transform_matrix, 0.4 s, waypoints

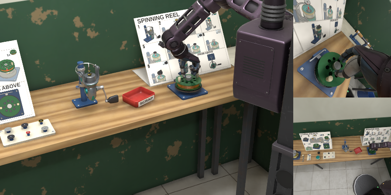R 505 -228 841, 0 -1 -100, -27 -96 1, 32, tips 12 17 105, 20 61 105, 5 62 105, -8 34 56, -18 33 50. Base. Camera -490 1082 1620, 60 -64 -48, -73 -68 -2
matrix: 0.963 -0.271 -0.002 0.505 -0.271 -0.963 -0.006 -0.228 0.000 0.006 -1.000 0.841; gripper: 0.032; thumb: 0.012 0.017 0.105; index: 0.020 0.061 0.105; middle: 0.005 0.062 0.105; ring: -0.008 0.034 0.056; little: -0.018 0.033 0.050
base: 0.000 0.000 0.000

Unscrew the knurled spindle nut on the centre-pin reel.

matrix: 0.963 -0.270 0.001 0.505 -0.270 -0.963 -0.005 -0.227 0.002 0.005 -1.000 0.830; thumb: 0.012 0.017 0.104; index: 0.020 0.062 0.105; ring: -0.008 0.033 0.056; little: -0.018 0.032 0.050
